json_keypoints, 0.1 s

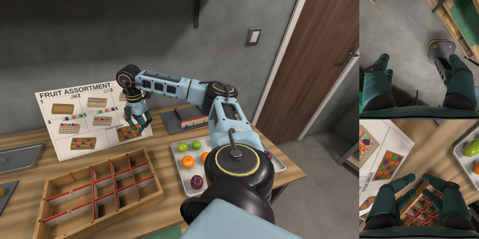R 470 -439 135, 0 -1 -100, -100 1 0, 12, tips 19 -15 131, 19 14 131, -19 14 131, -19 -14 131. L 320 384 297, 0 0 -100, 0 -100 0, 112, tips 19 66 131, 19 -66 131, -19 -66 131, -19 66 131. Base. Head -62 38. Camera 92 -77 557, 37 -70 -61, -89 -46 0
{"right": {"points": [470.3, -437.1, 255.2, 486.2, -438.8, 135.2, 454.2, -438.4, 135.2], "thumb": [18.5, -14.5, 130.7], "index": [18.6, 13.7, 130.7], "middle": [-18.6, 14.1, 130.9], "ring": [-18.6, -14.5, 130.7]}, "left": {"points": [320.8, 384.1, 417.0, 320.4, 318.0, 297.1, 320.5, 449.7, 296.8], "thumb": [18.6, 66.1, 131.0], "index": [18.6, -66.1, 131.1], "middle": [-18.6, -66.1, 131.1], "ring": [-18.6, 66.1, 131.0]}, "base": [0.0, 0.0, 0.000], "head": [-1.089, 0.660]}

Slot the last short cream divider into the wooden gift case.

{"right": {"points": [398.5, -464.3, 265.7, 413.5, -467.0, 145.6, 381.8, -462.5, 145.8], "thumb": [18.5, -14.3, 130.5], "index": [18.6, 14.6, 130.4], "middle": [-18.6, 14.3, 130.3], "ring": [-18.6, -14.6, 130.4]}, "left": {"points": [321.0, 384.4, 416.8, 320.7, 318.2, 297.0, 320.7, 449.9, 296.6]}, "base": [0.2, 0.1, 0.000], "head": [-1.086, 0.660]}
